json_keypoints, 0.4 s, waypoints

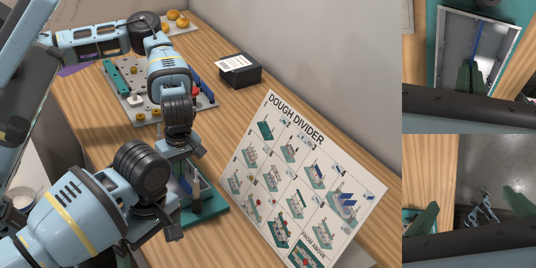R 468 -363 1058, 0 0 -100, -64 -77 0, 110. L 492 40 883, 0 0 -100, -87 -50 0, 2. Base. Camera 577 -953 1789, -2 79 -61, 100 2 -1
{"right": {"points": [468.5, -362.4, 1178.0, 509.9, -312.6, 1057.9, 426.8, -412.6, 1058.2]}, "left": {"points": [492.3, 39.9, 1003.1, 482.3, 34.1, 883.1, 501.4, 45.1, 883.0]}, "base": [0.0, 0.0, 0.000]}

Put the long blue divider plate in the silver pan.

{"right": {"points": [468.4, -362.4, 1178.3, 509.8, -312.6, 1058.2, 426.7, -412.6, 1058.5]}, "left": {"points": [492.2, 39.8, 993.6, 483.1, 34.5, 873.7, 500.4, 44.5, 873.6]}}
